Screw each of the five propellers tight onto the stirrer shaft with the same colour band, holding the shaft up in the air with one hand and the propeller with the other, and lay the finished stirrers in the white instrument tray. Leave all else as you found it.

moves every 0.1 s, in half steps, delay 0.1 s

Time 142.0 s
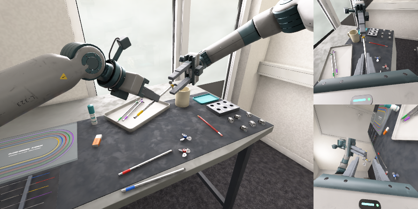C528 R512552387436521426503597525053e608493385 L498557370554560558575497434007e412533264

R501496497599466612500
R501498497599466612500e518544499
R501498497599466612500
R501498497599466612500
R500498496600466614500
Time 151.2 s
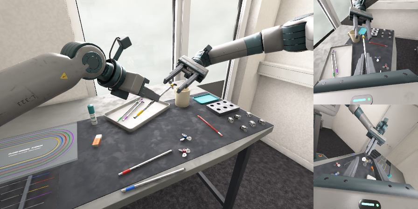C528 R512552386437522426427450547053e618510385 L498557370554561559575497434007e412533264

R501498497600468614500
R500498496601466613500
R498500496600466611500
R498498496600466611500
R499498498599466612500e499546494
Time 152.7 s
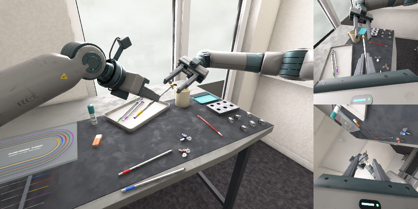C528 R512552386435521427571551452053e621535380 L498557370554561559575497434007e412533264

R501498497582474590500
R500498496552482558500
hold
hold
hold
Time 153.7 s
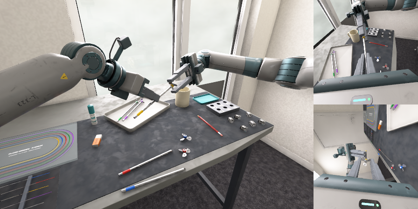C528 R512553386436521426533595499035e619541379 L498557370554561559575497434007e412533264

hold
R499496498481508478500
R498496496452516446500
R498496496426526415500
R500498496411530396500e502460512
R500498496405532390500
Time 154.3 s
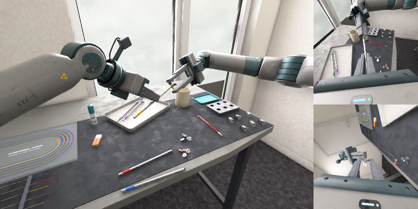C528 R512553386436521426551583479035e620539379 L498557370554561559575497434007e412533264

R500498496401532388500
R501498497401532388500
R501498497400532386500e492460511
R501498497400532386500
R500498496400532386500
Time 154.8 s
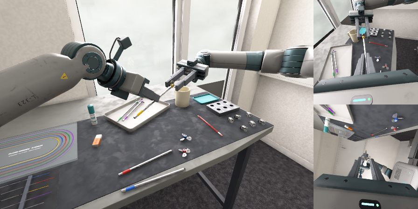C528 R512553386435521427575499434035e621531381 L498557370554561558575497434007e412533264

R500498496400532386500e488460511
R500498496401532388500
R500496496401532388500
R500496496401532388500e486462508
R500496496399532387500
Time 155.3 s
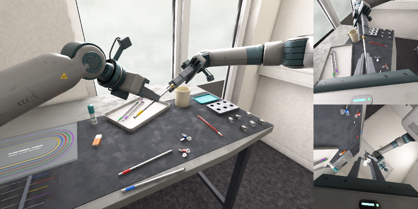C528 R512553386436522427525415453035e621523383 L498557370554561558575497434007e412533264

R500496496399532387500e480458509
R500498496399532387500
R500496496401532388500
R500496496401532388500
R500496496401532388500e479462507
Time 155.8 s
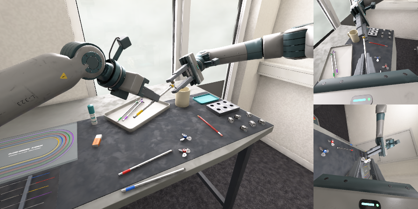C528 R512553386436521426450416520035e619515384 L498557370554560558575497434007e412533264

R500496496400532386500 Le502500504
R498498496400532386500
R499496498400532386500
R501498497400532386500
R501498497400532386500
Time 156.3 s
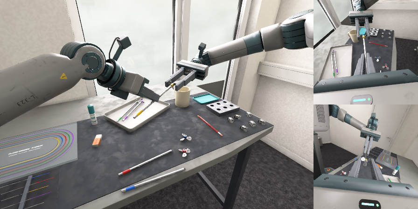C528 R511552386435520426425501566035e616506385 L498557370554561559575497434007e412533264

R500498496400530386500e463458502
R500498496401530388500
R500496496400530389500
R500496496400530389500
R500496496400532389500e453462501
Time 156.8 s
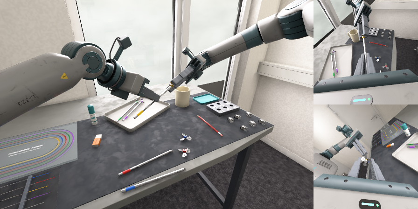C528 R511553386435521427475585547035e612498385 L498557370554561558575497434007e412533264

R500496496417526408500
R500496496448516442500
hold
R501498497490502490500
hold
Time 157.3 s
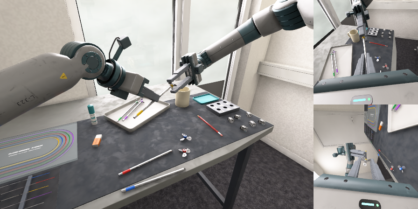C528 R511553386436522427531595500035e607491385 L497557370554561558575497434007e412533264

hold
hold
R500496496501500502518
hold
hold
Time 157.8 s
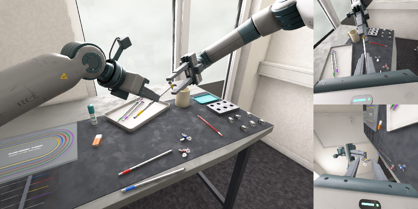C528 R512553386436521426533595499053e606491385 L498557370554561559575497434007e412533264

R499498498500500500500
hold
R499498498518494520500
R500498496548484554500
R500498496574476585500
R501498497591470603500e524544503
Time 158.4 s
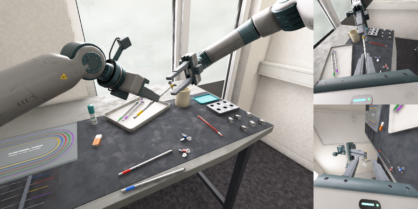C528 R511553386436521426524597507053e607493385 L498557370554561559575497434007e412533264

R501498497598468611500
R502496499599468612500
R501498497600468614500e519548501
R501496497600468614500
R501498497601468613500
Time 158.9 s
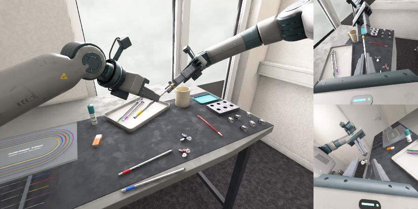C528 R512553386436521426452564560053e613501385 L498557370554561559575497434007e412533264

R501496497601468613500
R501498497600468611500e511540499
R498498496599468612500
R498498496599466612500
R499496498600466614500
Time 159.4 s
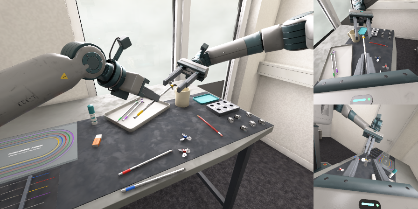C528 R512553386436522426424468556053e617509385 L498557370554561559575497434007e412533264

R501496497600468614500
R501496497600468614500e506544494
R501498497600468614500
R501498497600468614500
R500498496599468612500e500540496
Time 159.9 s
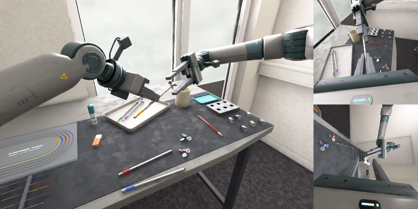C528 R512552386436522426472404496053e620517384 L498556370554561559575497434007e412533264

R498498496600468611500
R498496496600466611500
R499496498601466613500
R501496497600466614500e492542493
R501498497600466614500
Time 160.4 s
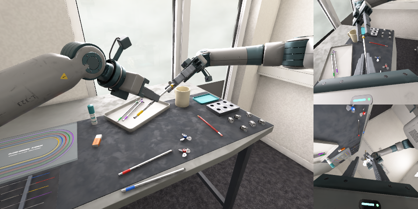C528 R511552386436522427547436439053e621525383 L498557370554561559575497434007e412533264

R500498496599466612500
R500498496599466612500
R498498496599466612500e486542492
R498498496600466614500
R500498496600468614500
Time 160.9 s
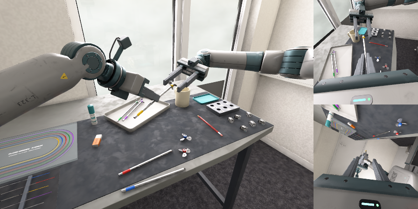C528 R512552386436522427576532443053e621534381 L498557370554561559575497434007e412533264

R501496497600468614500e484538493
R501496497581474592500
R500496496552482558500
R498498496
hold
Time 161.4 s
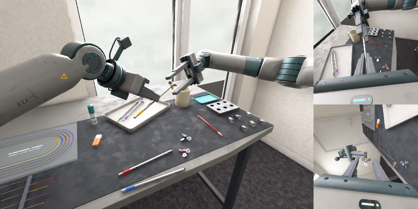C528 R512552386435521427536593494053e619540379 L498557370554561559575497434007e412533264

hold
hold
R501498497
R501500497494502494500
R502502499490502490476
R502500499490502490500
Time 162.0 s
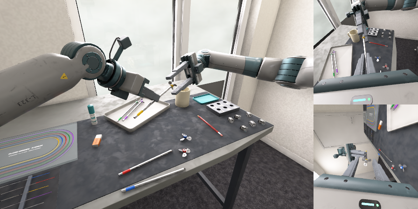C528 R512552386436521426533594498053e619540379 L498557370554561559575497434007e412533264

hold
R501498497
R501498497494502494500
R501498497470510466500
R501498497440520433500
